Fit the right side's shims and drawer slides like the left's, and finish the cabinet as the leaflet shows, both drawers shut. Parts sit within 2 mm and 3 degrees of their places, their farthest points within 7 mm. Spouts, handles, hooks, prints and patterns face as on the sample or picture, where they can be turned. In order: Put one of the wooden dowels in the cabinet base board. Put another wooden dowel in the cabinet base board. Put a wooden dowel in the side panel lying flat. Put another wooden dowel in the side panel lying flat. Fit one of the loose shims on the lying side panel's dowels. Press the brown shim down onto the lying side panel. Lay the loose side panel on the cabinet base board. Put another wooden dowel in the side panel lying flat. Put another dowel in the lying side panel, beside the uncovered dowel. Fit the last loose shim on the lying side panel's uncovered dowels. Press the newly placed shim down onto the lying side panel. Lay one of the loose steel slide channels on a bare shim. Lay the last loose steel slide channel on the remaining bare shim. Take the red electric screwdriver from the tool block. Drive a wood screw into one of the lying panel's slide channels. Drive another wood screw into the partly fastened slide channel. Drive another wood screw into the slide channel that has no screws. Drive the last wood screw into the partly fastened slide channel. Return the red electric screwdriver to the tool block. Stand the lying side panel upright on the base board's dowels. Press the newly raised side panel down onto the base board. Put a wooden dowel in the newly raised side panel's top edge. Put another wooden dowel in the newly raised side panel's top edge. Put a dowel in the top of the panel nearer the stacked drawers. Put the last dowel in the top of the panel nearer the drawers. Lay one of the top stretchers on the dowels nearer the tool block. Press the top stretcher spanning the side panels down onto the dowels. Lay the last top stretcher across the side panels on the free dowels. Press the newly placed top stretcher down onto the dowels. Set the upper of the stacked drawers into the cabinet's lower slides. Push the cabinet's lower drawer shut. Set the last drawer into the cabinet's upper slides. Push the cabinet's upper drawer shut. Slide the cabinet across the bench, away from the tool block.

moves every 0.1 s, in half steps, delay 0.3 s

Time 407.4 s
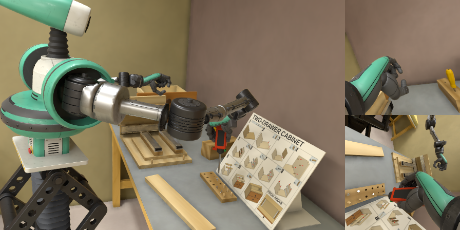C516 R550608543519592535412500548035t506517624i522565624m505569624r489572621l472566609e510560456 L504583637574566514448569450010t517471606i518435608m507456574r490460566l479461560e371584630

L571498417507496502500
L571498417507496502500e602528459
L572500416507496502500e599518456
L572500416508496504500e597512450
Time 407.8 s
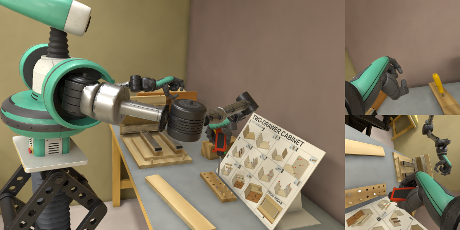C516 R550608543519592535412500548035t506517624i522565624m505569624r489572621l472566609e510560456 L517583622572567518447570452010t517471606i518435608m507456574r490460566l479461560e392593624

L571508417508496504500e591510445
L570520420508496504500e583506441
L563542428508496504500e567508440
L553562438508496504500e550512440
